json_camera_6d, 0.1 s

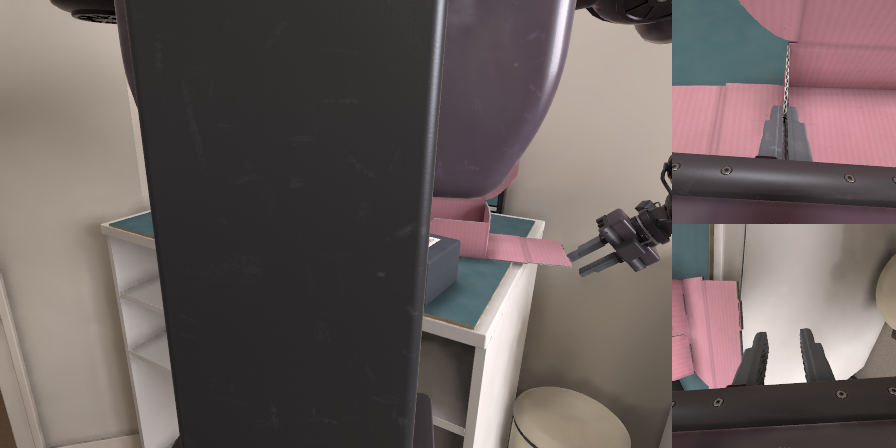R 489 80 895, -62 52 59, 71 70 12, 30. L 88 -29 970, 25 37 90, 94 12 -31, 2. Base. Camera 343, 1 -95 -32
{"right": {"position": [0.489, 0.080, 0.895], "rotation": [0.349, -0.491, 0.798, 0.706, 0.698, 0.121], "gripper": 0.030}, "left": {"position": [0.088, -0.029, 0.970], "rotation": [0.221, -0.922, 0.318, 0.943, 0.120, -0.309], "gripper": 0.002}, "base": [0.000, 0.000, 0.000]}

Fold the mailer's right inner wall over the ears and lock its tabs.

{"right": {"position": [0.473, 0.072, 0.897], "rotation": [0.354, -0.494, 0.794, 0.709, 0.696, 0.117], "gripper": 0.033}, "left": {"position": [0.088, -0.025, 0.972], "rotation": [0.225, -0.917, 0.329, 0.943, 0.120, -0.310], "gripper": 0.000}, "base": [0.000, 0.000, 0.000]}
